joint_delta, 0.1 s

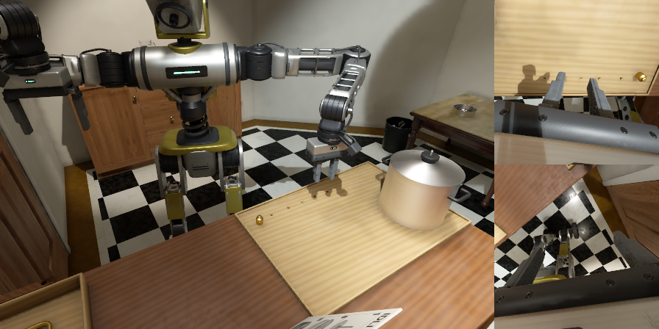R joints 111 67 -79 117 -68 112 -124, 340 -280 369, 0 0 -100, 0 -100 0, 110. L joints 85 86 -95 123 84 -82 45, 328 365 151, 0 1 -100, 14 -99 -1, 36. Torso joints 455. Base. Camera 968 60 638, -83 11 -55, 14 99 -2

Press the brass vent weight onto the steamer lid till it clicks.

R500500500499500500499500 L540418412527470539614500 B500500500
